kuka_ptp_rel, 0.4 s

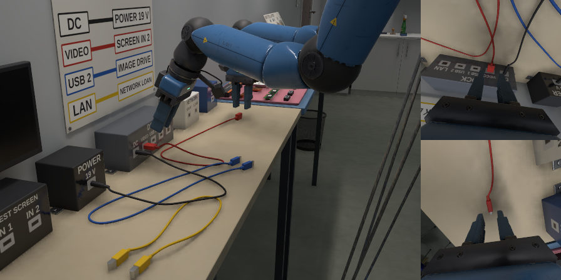R joints 29 20 74 0 -94 74, 498 -445 47, 0 1 -100, 97 -23 0, 30. L joints -30 17 83 -12 -78 29, 579 -15 99, 43 -1 -90, 1 100 0, 31. Torso joints 801. Base. Camera 164 863 389, 30 -90 -33, -95 -32 0

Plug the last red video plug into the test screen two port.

R: PTP_REL {A1 0.01, A2 0.59, A3 -5.76, A4 -0.13, A5 5.15, A6 -0.30}
